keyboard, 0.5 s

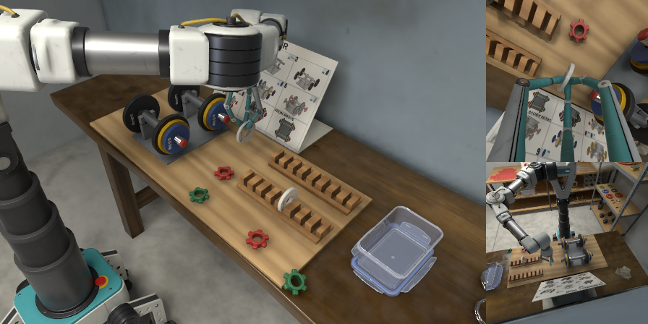R 5 668 926, 0 100 0, -70 0 72, 4, tips 0 -13 199, 5 4 198, -3 4 199. Base. Camera 797, 0 66 75, 100 0 0

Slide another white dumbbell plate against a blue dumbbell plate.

> a16 w12 x2
